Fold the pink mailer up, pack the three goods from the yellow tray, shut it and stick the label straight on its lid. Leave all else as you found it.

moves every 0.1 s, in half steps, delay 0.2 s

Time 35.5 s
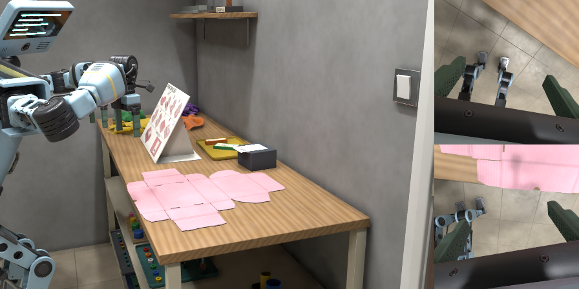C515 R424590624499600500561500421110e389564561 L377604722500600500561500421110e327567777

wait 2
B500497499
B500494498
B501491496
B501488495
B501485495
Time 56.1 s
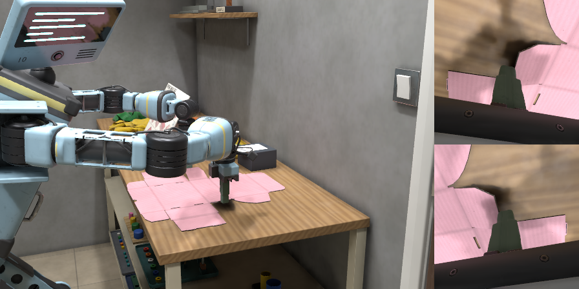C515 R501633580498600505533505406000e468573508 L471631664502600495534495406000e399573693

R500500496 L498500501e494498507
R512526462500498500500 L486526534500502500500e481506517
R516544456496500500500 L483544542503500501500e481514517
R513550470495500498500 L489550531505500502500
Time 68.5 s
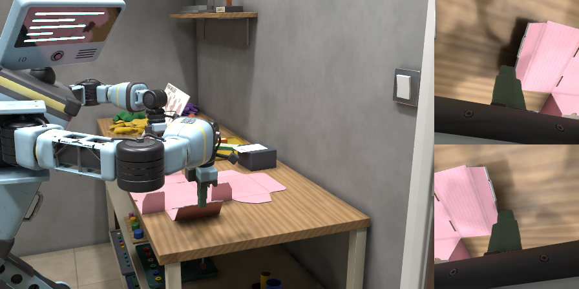C515 R485627553495599513533514407000e458570475 L443625672505599487534486407000e372570712

R506554484497500499500 L495554518504500500500
R502542499497500497500e503508507 L499542503504500500500e506508498
R496522511497500499500 L502522490
R495502518503500501500 L507502482496500500500
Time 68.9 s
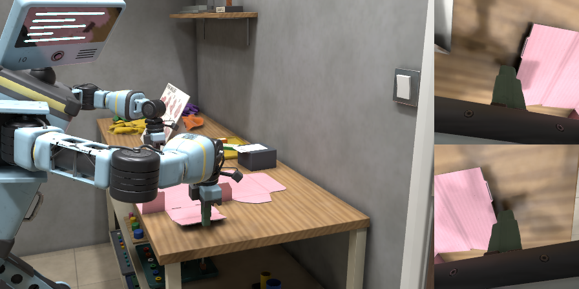C515 R488638546496599511533512406000e455574472 L441636679504599489534488407000e368574713

R492482523513500505500 L509480476485500496500
R491462526523500508500 L510460474477500492500
R484450538526498510500 L514450461476500491500
R480448550524498509500 L518450451476500491500
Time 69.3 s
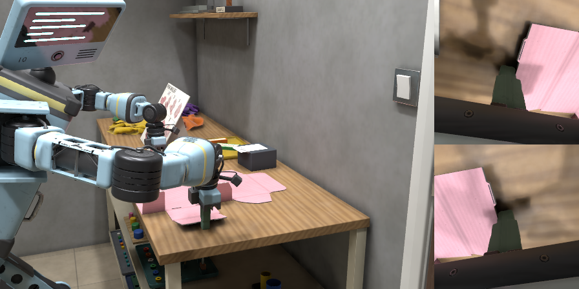C515 R487639549495599513533514407000e456574473 L442637676505599486534485407000e369574712

R478454555515498504500 L520454446
R480460554 L518462446
R481472552492500497500e525482543 L519472448508500503500e545480483
R481486547482500495500e531480556 L518486451516500506500e557478475
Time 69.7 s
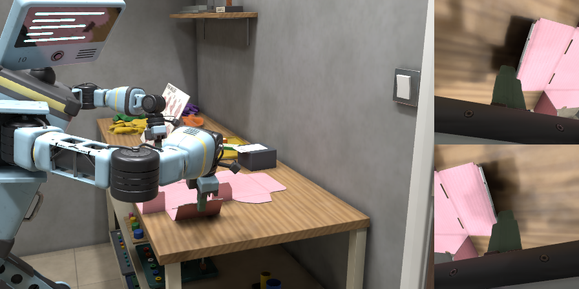C515 R484629558490595528532530410000e456573473 L445627667510595472533470410000e369573713

R483506547482500495500e529492562 L519506453518500505500
R485524546487500495500e524502555 L516524456513500505500
R486542539495500498500 L514540461
R488552532 L510552467500500500500
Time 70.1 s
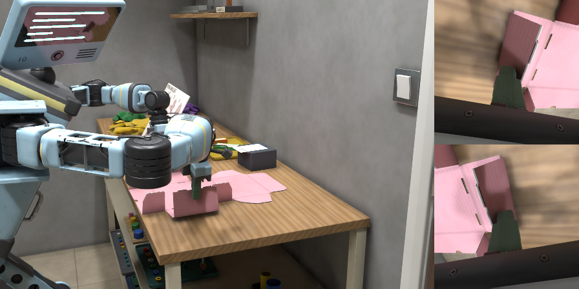C515 R480626568493598519533520408000e462570484 L448624657507598481533479408000e380570708

R491556524503500501500 L507556475
R494546516 L504546485
R500506504 L502506495
R502460495498500501500 L501460506
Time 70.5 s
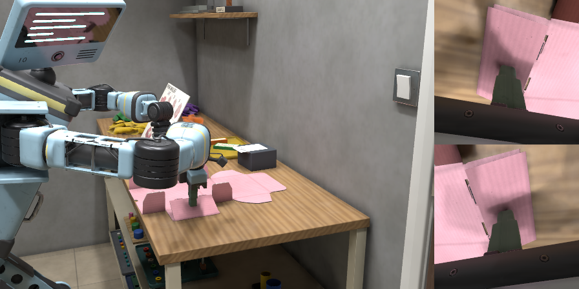C515 R477636575494598517533518407000e464574491 L451633650506598483534482408000e386574704

R505428487492500497500e501458497 L497428512507500501500e500458504
R505416482487500495500e503448503 L494416516512500503500e507446497
R504414483e501452502 L494412516511502504500e504450498
R499420487497494499520 L497420508503506501516e498462501
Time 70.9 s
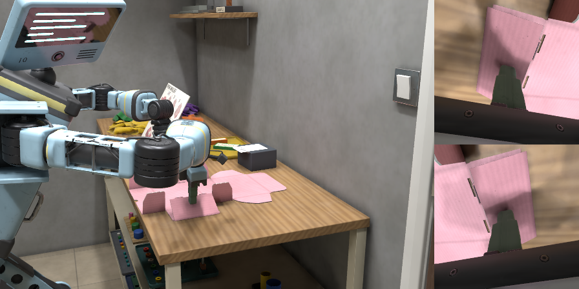C515 R478630574494599515533516407000e464571491 L451628651506599485534484407000e386571704

R479448496497466497500 L513448470497532488500e508480494
R456478508496434495534 L528476429495564478530
R445496513495418493500 L534494407494578472500
R445498513497416493526 L535500404494582470518
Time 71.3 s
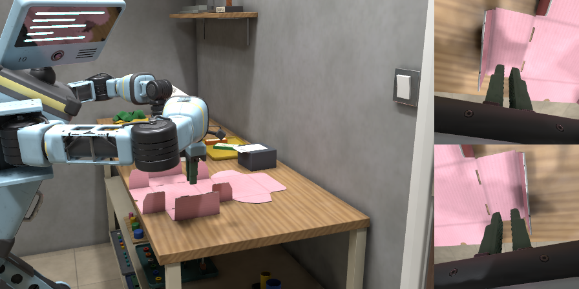C515 R478615572496599511538512408014e464563491 L450613652505599488530487405009e387563704

R442500512497416493500e505494522 L533506405494582470500
R441504510495416493526e506492524 L534512407494580470518
R442508512495416493500e507498525 L532520408492580471500e537526464
R444512511496418495526e506504530 L532530412493580473518
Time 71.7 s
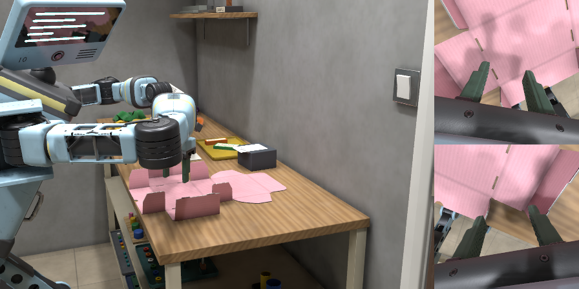C515 R466613574496600506583507445060e466563495 L457611633516596478470484406048e396567697

R446518510496416495500e507506525 L531538415494580470500
R452524505496422495500e505508526 L527544423494574472500
R471516504498452496500 L517530453497548482500
R490506502499484498500 L506510484
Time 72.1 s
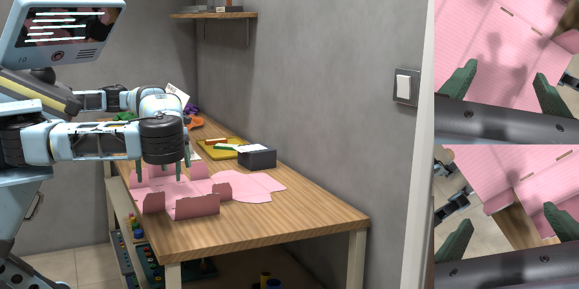C515 R452616577499600501599501512100e467563501 L465618611518590461415494447080e404574688

R498500501500498500500
L498500501
R499504498 L500504500
R501532497 L506524489
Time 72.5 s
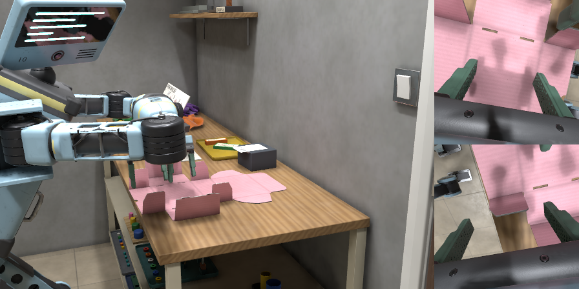C515 R448618577501600500594500534100e467563503 L467621605516588456406500466080e406577684

R503562497 L511544476
R509574496 L512554468
R511566495 L513552470
R507540495 L509538481
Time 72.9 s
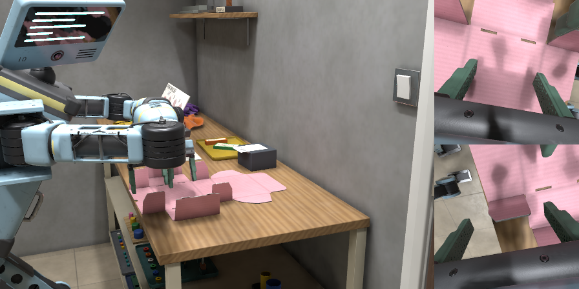C515 R448625577500600500594500534100e467567502 L468626602516588456406500466080e408580682

L504526489
L502518495
R501500502 L500520496
R509502505 L502520495
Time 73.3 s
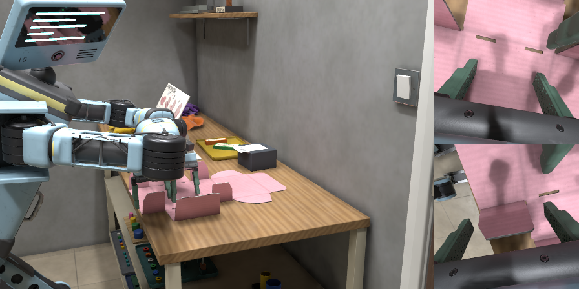C515 R450634576500600500594500534100e467573501 L471635598516588456406500466080e410585678

R516502506 L502518495
R513502505 L500516496
R510500502
R510490502
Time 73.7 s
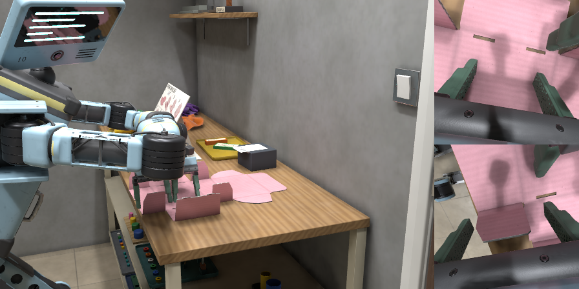C515 R451634577500600500594500534100e467573502 L471637597517588456406501466080e410586677

R515478504
R520470506
R528468510e502476506
R539468516
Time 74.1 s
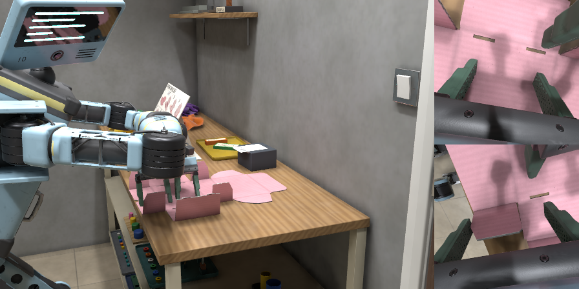C515 R453633577500600500594500534101e467572502 L471637597517588456406501466080e410586677

R550470520
R557476521 L498516496
R560486522
R562498521
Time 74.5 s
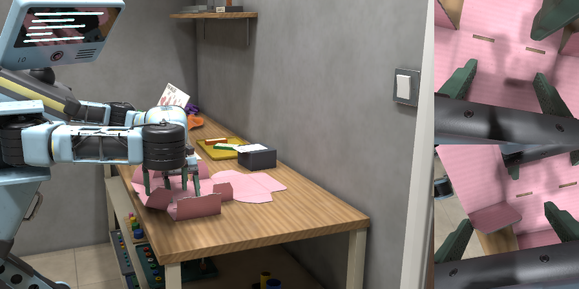C515 R458626580499600500594501534102e468567504 L471637597517588456406501465080e410587676

R554506518
R512506503
R465504485e498494479
R438504472e496494471
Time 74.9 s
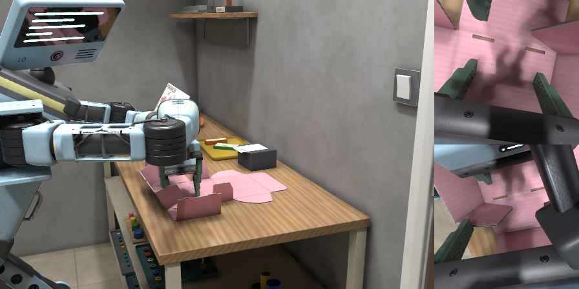C515 R470621584498600499594502534101e468566508 L471637597517588456406501465080e410587677

R433500472e496496476
R453480483e498490486
R485456500e500478504
R533460516e501478513
